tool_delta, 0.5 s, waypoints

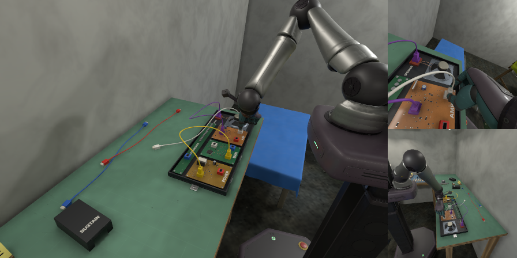R 230 508 844, -13 97 19, 60 -8 80, 1, tips 14 37 122, 17 60 126, 6 45 63, -10 43 56, -22 42 51. Base. Camera 557, 2 53 85, 100 -4 0

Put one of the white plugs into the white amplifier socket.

R496498509500500493499t506531485i506462478m500500500r500500500l500500500 B500500500
